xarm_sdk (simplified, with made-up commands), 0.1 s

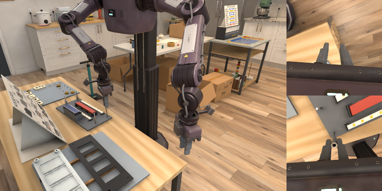R 352 110 93, 1 0 -100, -38 -93 0, 14. L 399 624 116, 0 0 -100, 54 84 0, 26. Base. Camera 913 873 618, -67 -59 -46, -66 76 -1
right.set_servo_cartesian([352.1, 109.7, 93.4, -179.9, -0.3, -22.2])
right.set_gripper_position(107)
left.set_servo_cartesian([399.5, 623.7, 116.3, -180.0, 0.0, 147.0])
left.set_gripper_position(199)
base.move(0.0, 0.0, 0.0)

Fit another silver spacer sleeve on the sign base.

right.set_servo_cartesian([351.7, 109.3, 73.6, -179.9, -0.3, -22.2])
right.set_gripper_position(0)
left.set_servo_cartesian([399.5, 623.7, 116.1, -180.0, 0.0, 147.0])
